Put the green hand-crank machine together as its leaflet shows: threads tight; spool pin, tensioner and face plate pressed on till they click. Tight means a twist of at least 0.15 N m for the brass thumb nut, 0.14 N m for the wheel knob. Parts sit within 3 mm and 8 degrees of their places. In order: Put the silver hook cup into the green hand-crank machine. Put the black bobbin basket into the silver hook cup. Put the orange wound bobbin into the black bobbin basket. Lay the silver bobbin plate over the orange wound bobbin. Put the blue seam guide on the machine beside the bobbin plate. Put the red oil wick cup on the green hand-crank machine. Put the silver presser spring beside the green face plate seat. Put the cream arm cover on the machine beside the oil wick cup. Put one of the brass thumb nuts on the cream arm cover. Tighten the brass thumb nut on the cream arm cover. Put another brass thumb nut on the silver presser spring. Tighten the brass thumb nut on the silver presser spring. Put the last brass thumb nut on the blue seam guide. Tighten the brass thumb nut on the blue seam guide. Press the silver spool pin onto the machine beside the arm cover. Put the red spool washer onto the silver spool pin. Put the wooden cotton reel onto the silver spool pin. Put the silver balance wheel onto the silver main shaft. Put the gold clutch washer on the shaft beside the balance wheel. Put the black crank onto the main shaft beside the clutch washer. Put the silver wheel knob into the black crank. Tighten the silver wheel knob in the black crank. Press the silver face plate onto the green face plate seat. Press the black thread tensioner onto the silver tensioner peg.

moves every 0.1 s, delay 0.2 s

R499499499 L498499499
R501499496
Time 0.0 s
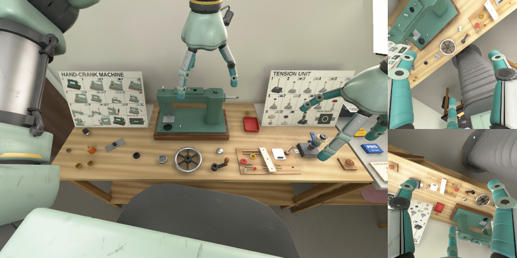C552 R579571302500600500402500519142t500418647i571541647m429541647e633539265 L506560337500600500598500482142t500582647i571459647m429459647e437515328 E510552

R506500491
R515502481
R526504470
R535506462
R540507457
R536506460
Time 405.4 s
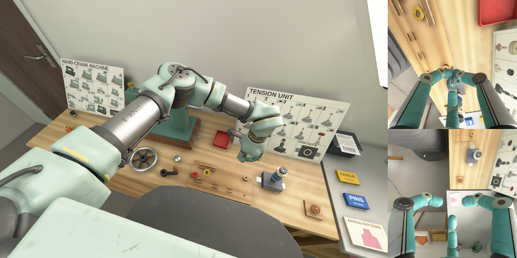C551 R601575272500600500574500568040t500472633i524514633m476514633e639528214 L552642327500600501503499600000t500508646i507496646m493496646e487559332 E516551

hold
hold
hold
hold
B500503500
B500514500
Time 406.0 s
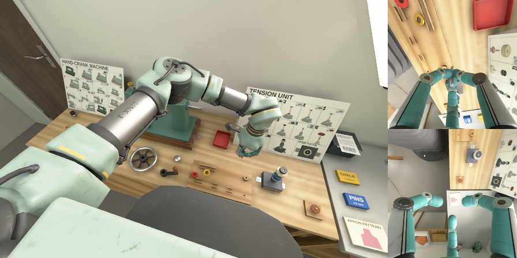C551 R602575272500600500574500568040t500472633i524514633m476514633e639528214 L551639330500600500503500600000t500508646i507496646m493496646e484556333 E516551

B500528500
B500542500
B499553500
L493498501 B499561500
B499563501
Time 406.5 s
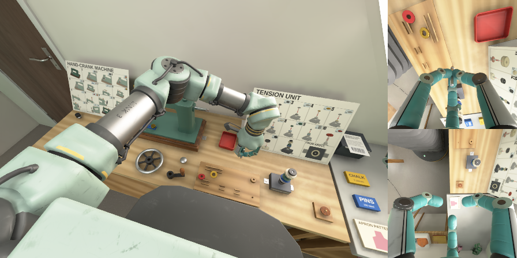C551 R600576273500600500574500568040t500472633i524514633m476514633e638527215 L549639330499600500503500600000t500508646i507496646m493496646e483556334 E516551

B500560501
B500553500
B500542500
B500529500
Lm523512483 B500514500
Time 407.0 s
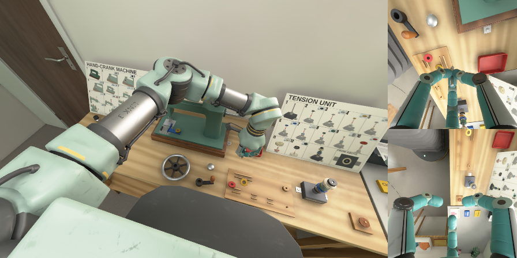C551 R602575272501600500574499568040t500472633i524514633m476514633e643528212 L552639329500600500503500600000t500508646i507496646m493496646e489556332 E516551

hold
hold
hold
hold
hold
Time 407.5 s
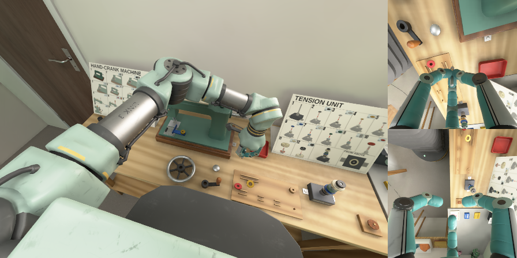C551 R602576272500600500574500568040t500472633i524514633m476514633e638528214 L551639329500600500503500600000t500507646i507496646m493496646e484556333 E516551

hold
hold
hold
hold
L498492501500498500500
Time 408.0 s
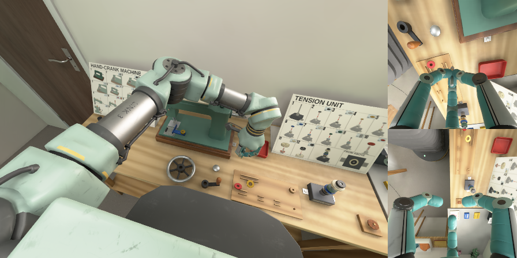C551 R602575272501600500574500568040t500472633i524514633m476514633e639527214 L551639330500600500503500600000t500507646i507496646m493496646e485556333 E516551

L494483505500495500500
L489467512500490500500
L486454518500485500500
L484442523500480500500
L483437527500478500500
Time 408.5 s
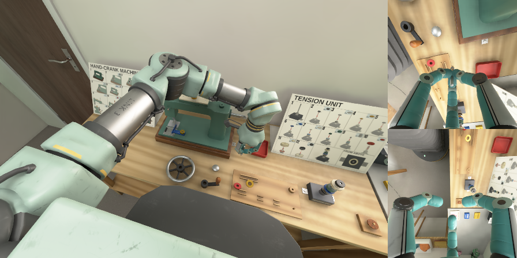C551 R601575272500600500574500568040t500472633i524514633m476514633e638528214 L549633332500600500497500600000t500507646i507496646m493496646e483554334 E516551

L482435531500476500500
L481436534500476500500
L479439539500475500500
L476442543500475500500
L474448548500475500500
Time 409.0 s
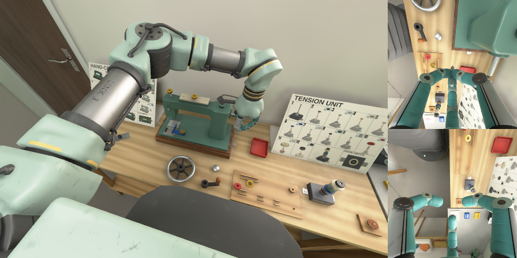C551 R602575272500600500574500568040t500472633i524514633m476514633e639528214 L543610344500600500467500594000t500507646i507496646m493496646e475539336 E516551

L472455551500476500500
L473466551501478501500
L475478547501481501500
L481491536501486500500
L487502524
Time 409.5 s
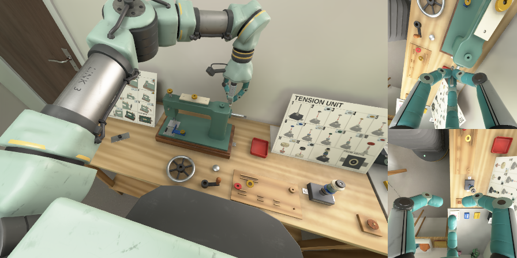C551 R602575272500600500574500568040t500472633i524514633m476514633e639528214 L534592363500600500439500579000t500507646i507496646m493496646e469529335 E516551

L492506512500496500500
L496505505
hold
L498500499501500500500
hold
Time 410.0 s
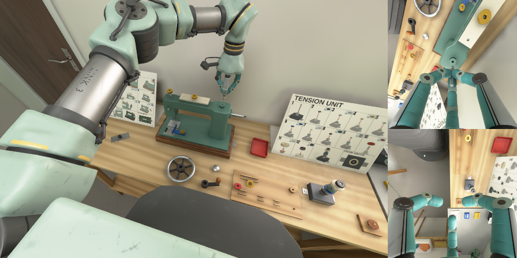C551 R602575272500600500574500568040t500472633i524514633m476514633e639528214 L531593371499600500431500573000t500507646i507496646m493496646e469530335 E516551

hold
L498499499
hold
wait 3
L498499497
hold
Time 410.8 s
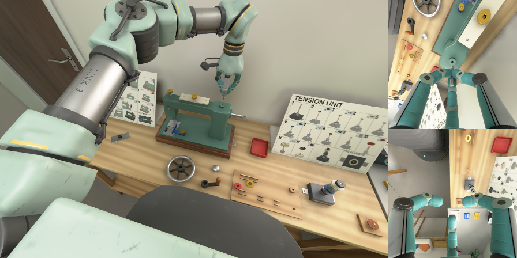C551 R602575272500600500574500568040t500472633i524514633m476514633e639528214 L531593371499600500431499573000t500507646i507496646m493496646e469530336 E516551

L498499498
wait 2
L499500499
L498502499499500500500
L498504499
L497506499
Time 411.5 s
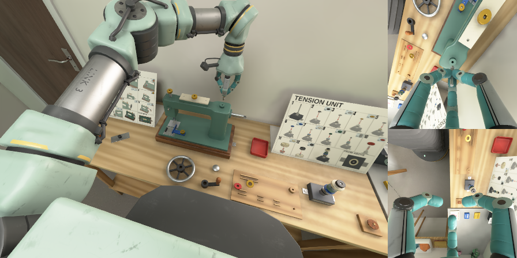C551 R602575272500600500574500568040t500472633i524514633m476514633e639528214 L531593371499600500431499573000t500507646i507496646m493496646e469530336 E516551

L497506499499500499500
L497507499498500499500
L497507499
L498507499
L498506499
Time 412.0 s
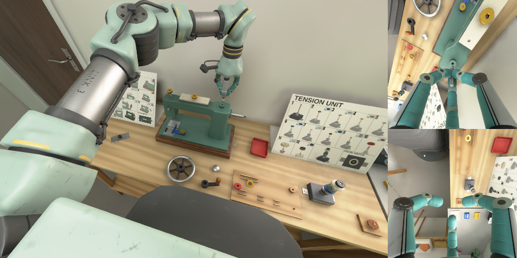C551 R602575272500600500574500568040t500472633i524514633m476514633e639528214 L530595371500600499431501573000t500507646i507496646m493496646e469532336 E516551

L498506499499500500500
L498506499
L498507499
L498507499
L498507499
